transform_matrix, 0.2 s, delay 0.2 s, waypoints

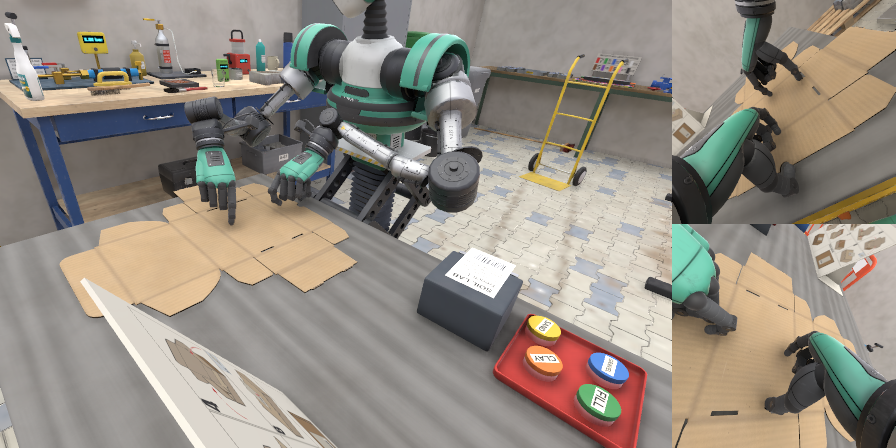R 518 7 22, -2 -3 -100, 35 93 -4, 51, tips 15 2 125, 15 91 125, 6 44 75, -9 40 66, -21 39 59. L 370 49 9, 10 1 -99, -99 -1 -10, 33, tips 15 -14 109, 15 -80 110, 6 -43 75, -10 -40 66, -21 -39 60. Base. Camera 871 670 409, -64 -59 -49, -70 71 7
right matrix: -0.935 0.353 -0.021 0.518 0.354 0.935 -0.035 0.007 0.007 -0.040 -0.999 0.022; gripper: 0.051; thumb: 0.015 0.002 0.125; index: 0.015 0.091 0.125; middle: 0.006 0.044 0.075; ring: -0.009 0.040 0.066; little: -0.021 0.039 0.059
left matrix: 0.009 -0.995 0.103 0.370 -1.000 -0.008 0.006 0.049 -0.006 -0.103 -0.995 0.009; gripper: 0.033; thumb: 0.015 -0.014 0.109; index: 0.015 -0.080 0.110; middle: 0.006 -0.043 0.075; ring: -0.010 -0.040 0.066; little: -0.021 -0.039 0.060
base: 0.000 0.000 0.000

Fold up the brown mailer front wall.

right matrix: -0.955 0.295 -0.013 0.527 0.296 0.955 -0.030 0.031 0.004 -0.032 -0.999 0.018; gripper: 0.050; thumb: 0.015 0.002 0.124; little: -0.021 0.039 0.060
left matrix: 0.010 -0.996 0.088 0.367 -1.000 -0.009 0.008 0.054 -0.007 -0.088 -0.996 0.003; thumb: 0.015 -0.013 0.109; ring: -0.010 -0.040 0.067
